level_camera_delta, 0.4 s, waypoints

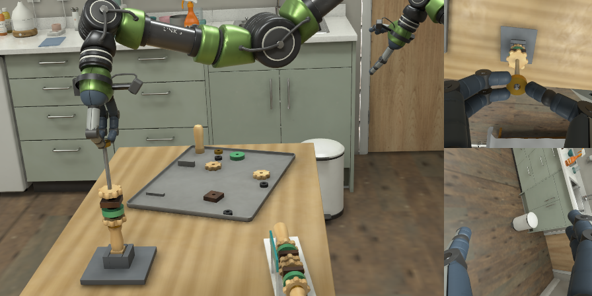R 457 434 1960, -45 54 71, 19 -72 67, 126, tips 0 -75 146, 12 74 147, -12 74 147. L -249 403 1119, -1 100 0, -9 0 -100, 16, tips 0 17 129, 12 -16 130, -12 -16 130. Base. Camera 675, -2 35 94, 100 6 0

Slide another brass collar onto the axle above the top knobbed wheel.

R500500500500500500500t500500500i500500500m500500500 L500534500501500519485t500496498i500504498m500505497 B500500500
